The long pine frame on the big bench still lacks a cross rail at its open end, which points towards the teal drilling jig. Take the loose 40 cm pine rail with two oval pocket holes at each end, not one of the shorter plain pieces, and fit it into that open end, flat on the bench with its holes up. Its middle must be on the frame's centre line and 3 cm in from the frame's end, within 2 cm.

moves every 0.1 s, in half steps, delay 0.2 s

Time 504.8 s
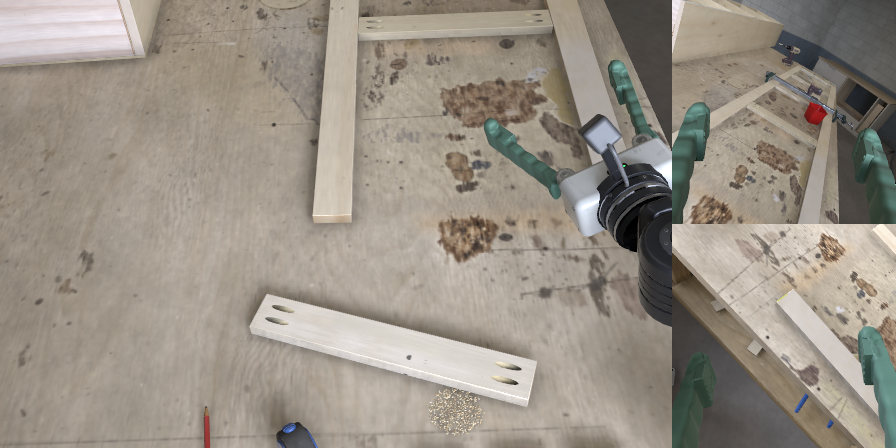C547 R652662491438573471427461556124e731625574 L549633418477507597592470524124e609682316

hold
L490510505498496500500
L477526514496492498500
L464544526492486499500
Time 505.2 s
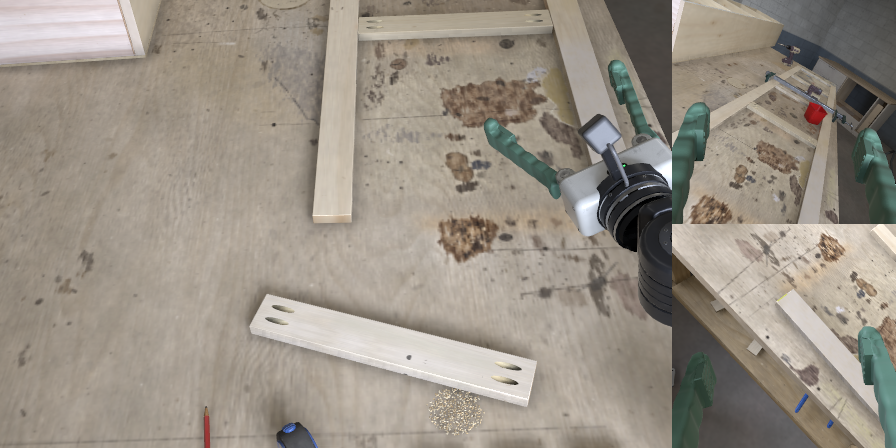C547 R652661491438573471427461556124e731625574 L548634418476508597592471525124e609682316

L453558533490482497496
L448566538487480495500
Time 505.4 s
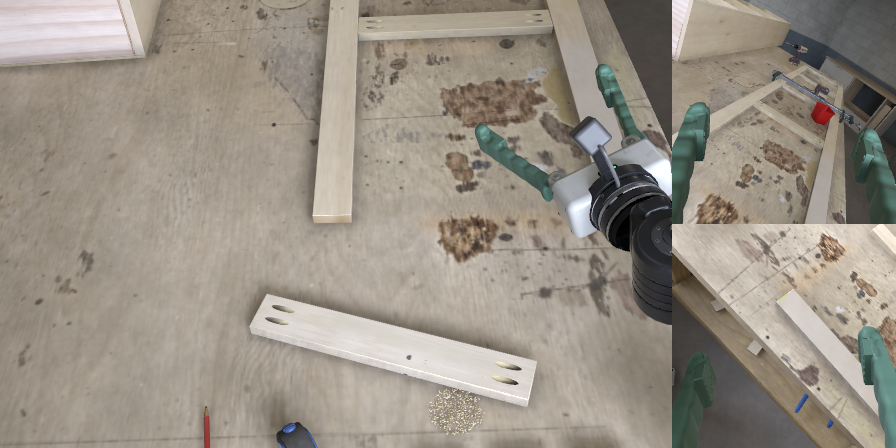C547 R652661491438573471427461556124e731625574 L544638421471511595591471530124e608682316

L444574540487478493500
L444580540487478493500
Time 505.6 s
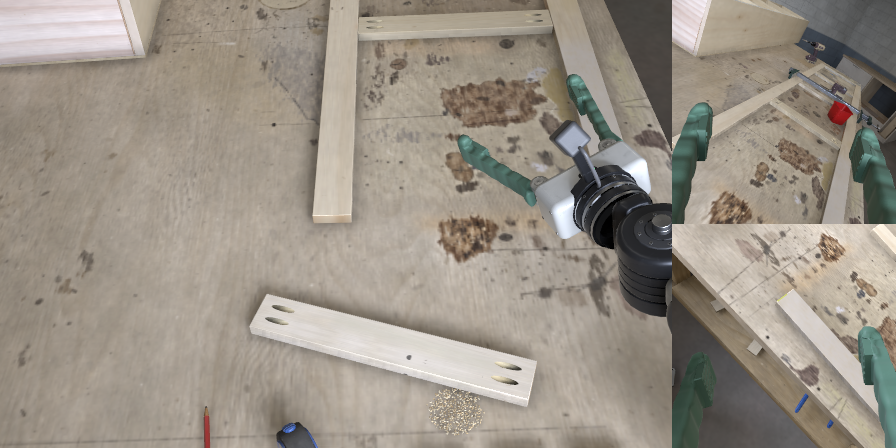C547 R652662491438573471427461556124e731625574 L539645425465516592588471538120e608682316

L446584538485480492496
L447586534485480490500
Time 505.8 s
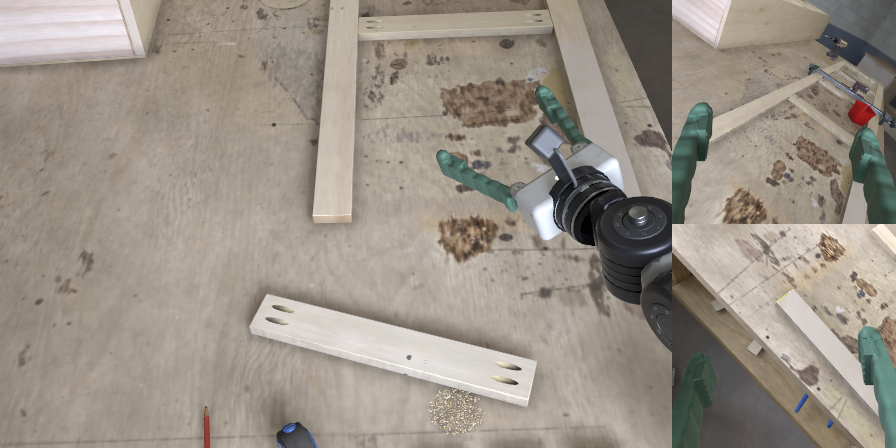C547 R652662491438573471427461556124e731625574 L533654429459521589584471546120e606681317

L449588529485480488500
L452590521484482486500
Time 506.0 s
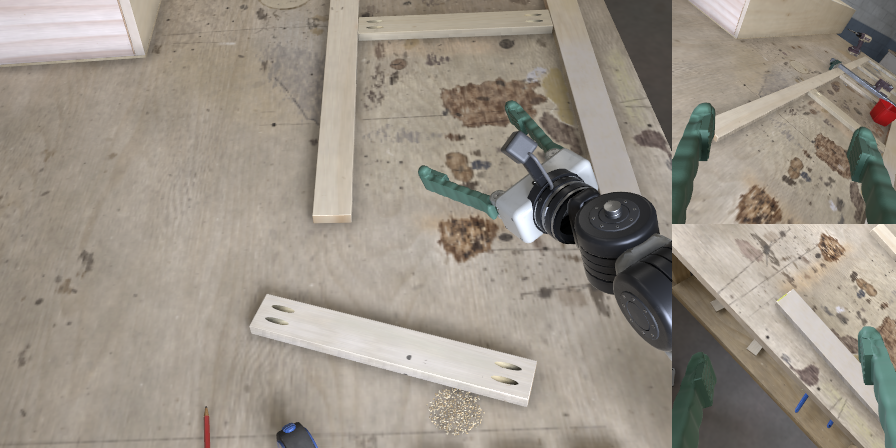C547 R652661491438573471427461556124e731625574 L527663433454528584579470553116e604679318

L453594513482482482495e469474515
L458594500480482480500
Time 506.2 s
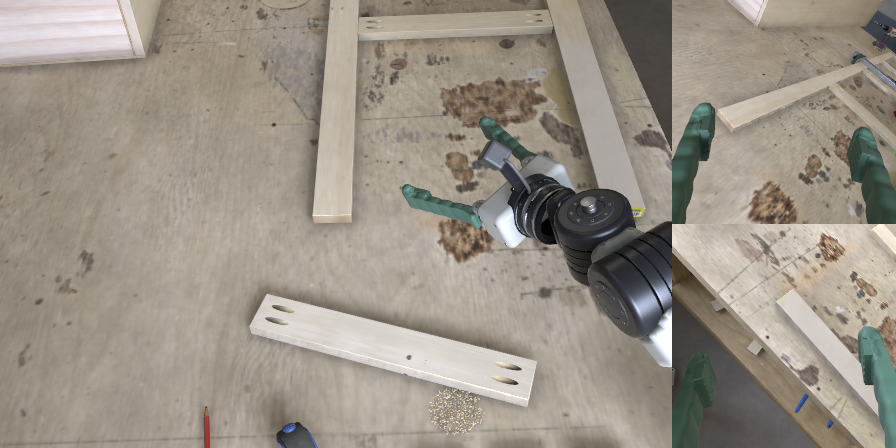C547 R652662491438573471427461556124e731625574 L522673436450535579574469560116e601676319

L461590488478482480500
L467586475476482480500
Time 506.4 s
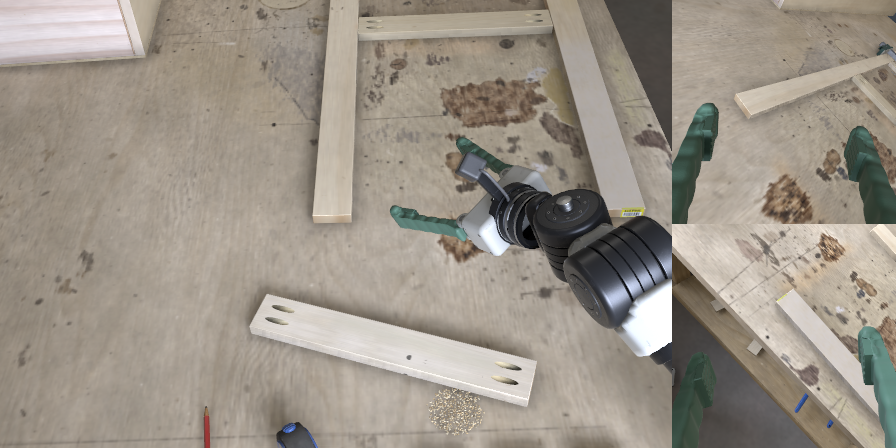C547 R652661491438573471427461556124e731625574 L517683436448544573568469567111e597673321

L472578465474482483496
L475568456472482485500
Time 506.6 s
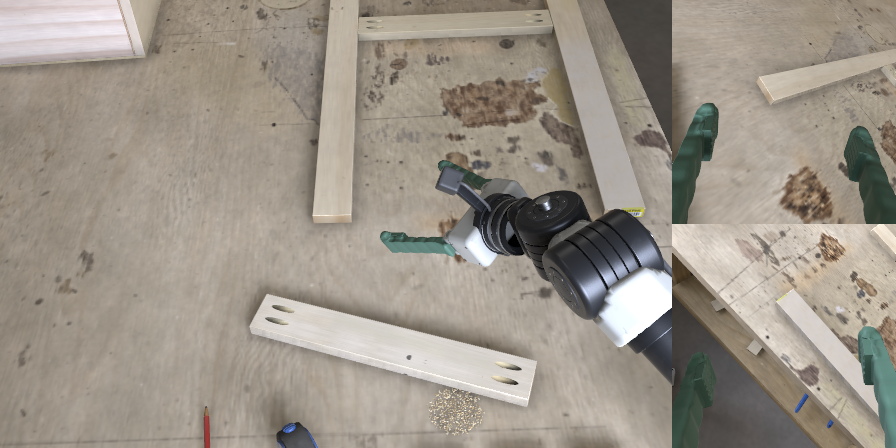C547 R652662491438573471427461556124e731625574 L513693434447554565561470574111e594668322

L479560450472482485500
L482554446470482487500
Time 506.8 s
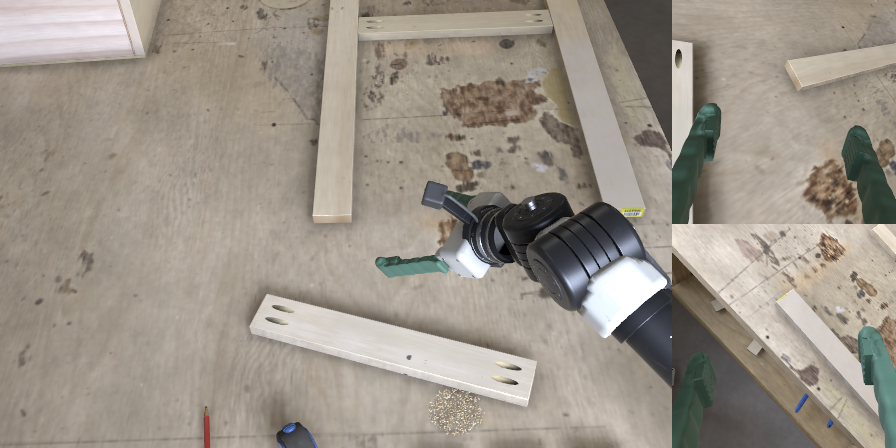C547 R652662491438573471427461556124e731625574 L510700429447563556554475580107e591665324

L484552443468484487500
L484546443471484489500
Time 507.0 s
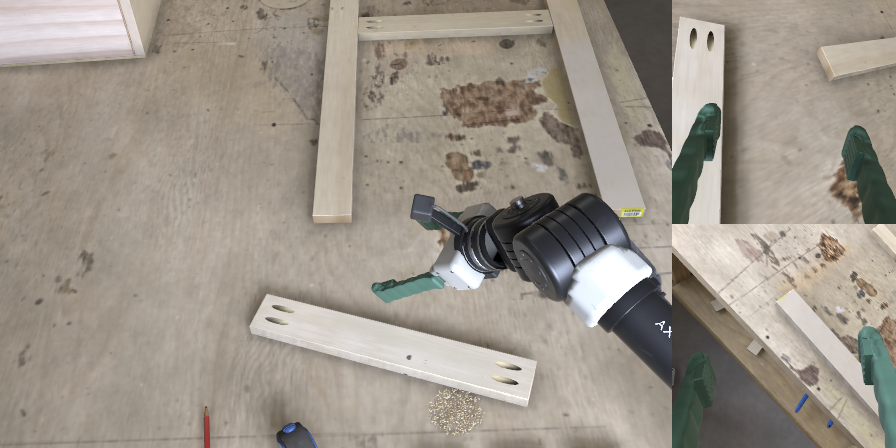C547 R652662491438573471427461556124e731625574 L508706423447571546547481586107e588663326

L484540447473484491497
L489532455477486492500e479496530
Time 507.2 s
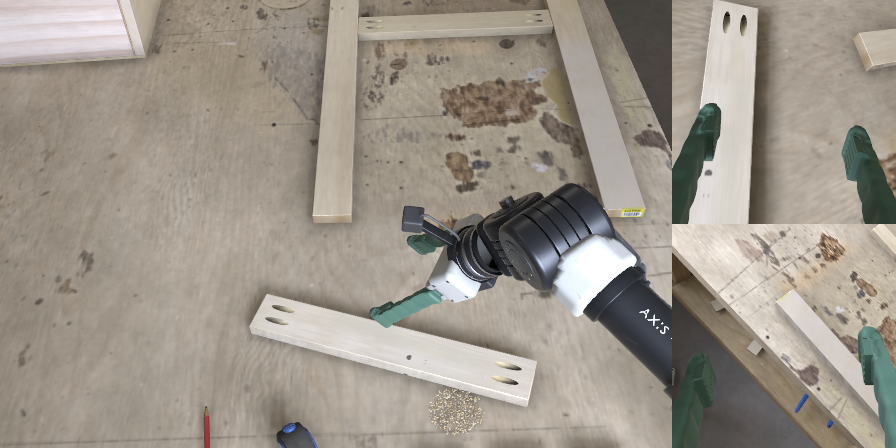C547 R652662491438573471427461556124e731625574 L507711417447578534542488590107e586663330

L492522465481490494500e482486522
L493512475486494497500e488488515
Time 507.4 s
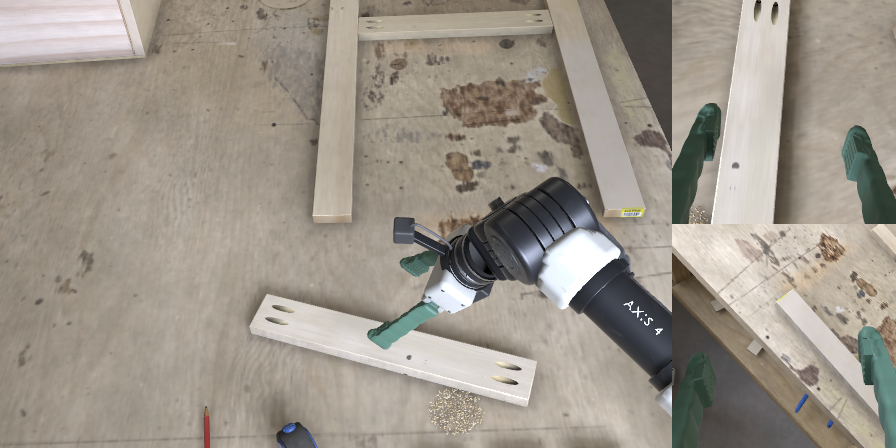C547 R652662491438573471427461556124e731625574 L505715412448582525537495593104e584663333

Le495494507
hold
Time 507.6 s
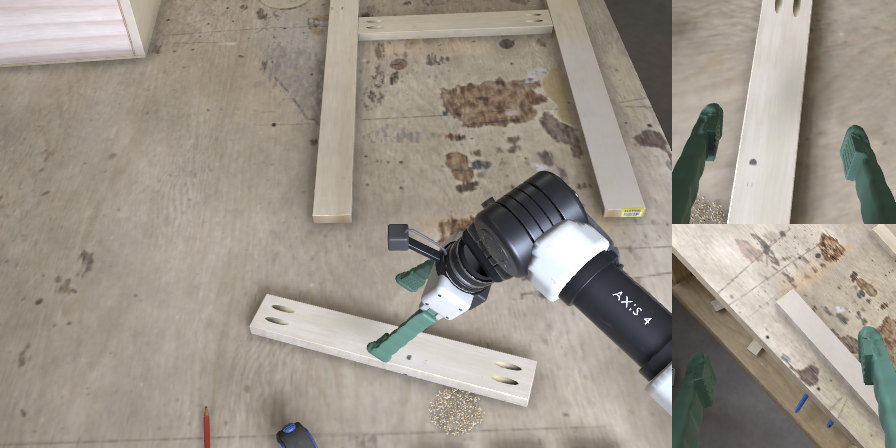C547 R652661491438573471427461556124e731625574 L504716409449584519534499594104e583661334

L500500500
hold
